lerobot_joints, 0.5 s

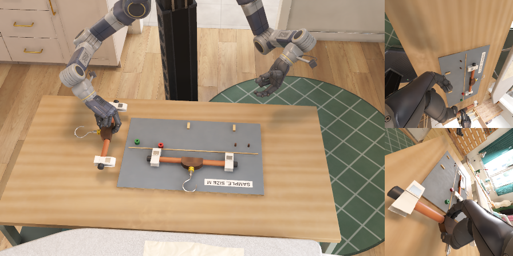R joints 108 50 -78 96 84 -79 -82, 371 -463 66, 25 -14 -96, 56 83 2, 33, tips 14 23 124, 23 70 125, 6 73 125, -10 43 56, -22 41 51. L joints 42 31 -32 97 72 -102 114, 479 97 193, 15 -99 -3, -11 -5 99, 40, tips 15 -19 124, 24 -75 126, 7 -75 125, -10 -40 66, -21 -39 60. Torso joints 589. Base. Camera 1444 -514 1266, -61 22 -76, 34 94 0
{"right_j1.pos": 108.1, "right_j2.pos": 50.4, "right_j3.pos": -77.8, "right_j4.pos": 96.1, "right_j5.pos": 83.8, "right_j6.pos": -79.3, "right_j7.pos": -82.3, "right_grip.pos": 34, "right_thumb_x.pos": 14.1, "right_thumb_y.pos": 23.5, "right_thumb_z.pos": 124.4, "right_index_x.pos": 23.4, "right_index_y.pos": 69.7, "right_index_z.pos": 125.0, "right_middle_x.pos": 5.8, "right_middle_y.pos": 73.0, "right_middle_z.pos": 125.1, "right_ring_x.pos": -9.9, "right_ring_y.pos": 43.0, "right_ring_z.pos": 55.6, "right_little_x.pos": -21.7, "right_little_y.pos": 41.5, "right_little_z.pos": 50.8, "left_j1.pos": 41.8, "left_j2.pos": 31.2, "left_j3.pos": -31.9, "left_j4.pos": 97.1, "left_j5.pos": 72.1, "left_j6.pos": -102.1, "left_j7.pos": 113.8, "left_grip.pos": 42, "left_thumb_x.pos": 14.5, "left_thumb_y.pos": -19.1, "left_thumb_z.pos": 124.0, "left_index_x.pos": 24.0, "left_index_y.pos": -74.6, "left_index_z.pos": 125.6, "left_middle_x.pos": 6.7, "left_middle_y.pos": -74.6, "left_middle_z.pos": 125.1, "left_ring_x.pos": -9.6, "left_ring_y.pos": -39.9, "left_ring_z.pos": 66.3, "left_little_x.pos": -21.1, "left_little_y.pos": -39.5, "left_little_z.pos": 59.8, "t1.pos": 588.6, "forward.pos": 0.0, "left.pos": 0.0, "turn_left.pos": 0.0}

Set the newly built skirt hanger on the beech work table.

{"right_j1.pos": 108.5, "right_j2.pos": 49.5, "right_j3.pos": -76.9, "right_j4.pos": 89.2, "right_j5.pos": 83.6, "right_j6.pos": -80.2, "right_j7.pos": -90.2, "right_grip.pos": 19, "right_thumb_x.pos": 15.8, "right_thumb_y.pos": 52.5, "right_thumb_z.pos": 115.3, "right_index_x.pos": 21.9, "right_index_y.pos": 55.9, "right_index_z.pos": 121.1, "right_middle_x.pos": 5.8, "right_middle_y.pos": 58.9, "right_middle_z.pos": 120.7, "right_ring_x.pos": -10.0, "right_ring_y.pos": 42.8, "right_ring_z.pos": 55.6, "right_little_x.pos": -21.3, "right_little_y.pos": 41.5, "right_little_z.pos": 50.8, "left_j1.pos": 41.9, "left_j2.pos": 31.1, "left_j3.pos": -31.8, "left_j4.pos": 97.1, "left_j5.pos": 72.1, "left_j6.pos": -102.1, "left_j7.pos": 113.7, "left_grip.pos": 42, "left_thumb_x.pos": 14.7, "left_thumb_y.pos": -18.5, "left_thumb_z.pos": 124.0, "left_index_x.pos": 24.0, "left_index_y.pos": -74.5, "left_index_z.pos": 125.6, "left_middle_x.pos": 6.7, "left_middle_y.pos": -74.7, "left_middle_z.pos": 125.0, "left_ring_x.pos": -9.6, "left_ring_y.pos": -39.8, "left_ring_z.pos": 66.2, "left_little_x.pos": -20.9, "left_little_y.pos": -39.5, "left_little_z.pos": 59.9, "t1.pos": 588.6, "forward.pos": 0.2, "left.pos": 0.1, "turn_left.pos": 0.0}
